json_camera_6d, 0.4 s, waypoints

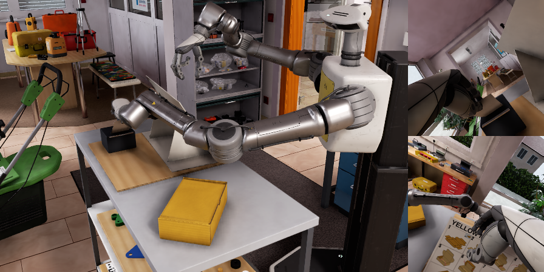R -53 -225 1426, 6 96 26, -94 15 -30, 43, tips 14 21 134, 25 80 136, 7 81 135, -11 44 71. L -317 -64 1511, -28 49 83, 37 85 -37, 0, tips 18 -45 133, 25 -57 135, 6 -57 135, -11 -46 61. Base. Camera 692, -2 -92 -39
{"right": {"position": [-0.053, -0.225, 1.426], "rotation": [0.331, 0.228, -0.916, -0.941, 0.146, -0.304], "gripper": 0.043, "thumb": [0.014, 0.021, 0.134], "index": [0.025, 0.080, 0.136], "middle": [0.007, 0.081, 0.135], "ring": [-0.011, 0.044, 0.071]}, "left": {"position": [-0.317, -0.064, 1.511], "rotation": [0.884, -0.202, 0.422, 0.372, 0.850, -0.373], "gripper": 0.000, "thumb": [0.018, -0.045, 0.133], "index": [0.025, -0.057, 0.135], "middle": [0.006, -0.057, 0.135], "ring": [-0.011, -0.046, 0.061]}, "base": [0.000, 0.000, 0.000]}

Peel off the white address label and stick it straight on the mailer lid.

{"right": {"position": [-0.053, -0.225, 1.426], "rotation": [0.331, 0.229, -0.915, -0.941, 0.146, -0.304], "gripper": 0.043, "thumb": [0.014, 0.022, 0.134], "index": [0.025, 0.080, 0.136], "middle": [0.007, 0.080, 0.135], "ring": [-0.011, 0.044, 0.072]}, "left": {"position": [-0.283, -0.047, 1.454], "rotation": [0.847, -0.228, 0.481, 0.444, 0.801, -0.402], "gripper": 0.000, "thumb": [0.017, -0.054, 0.131], "index": [0.024, -0.050, 0.133], "middle": [0.006, -0.052, 0.134], "ring": [-0.011, -0.045, 0.061]}, "base": [0.000, 0.000, 0.000]}
